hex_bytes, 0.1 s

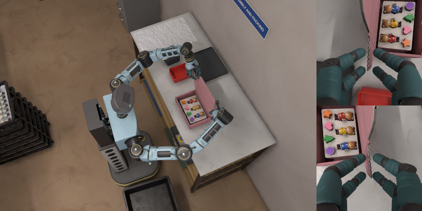R 324 1521 706, -3 86 51, 96 -11 25, 11, tips 19 -13 131, 19 14 131, -19 14 131, -19 -14 131. L 209 1521 988, 32 86 -40, -88 11 -46, 12, tips 18 14 131, 19 -14 131, -19 -14 131, -19 14 131. Base. Camera 2519, -3 89 45, 100 3 0

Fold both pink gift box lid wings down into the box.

7FB8008227FC7FE80CFE88008148008007ED8008007EE80080081380080380181F800800800FA48007F080080080F80080080F8008007ED800800800800
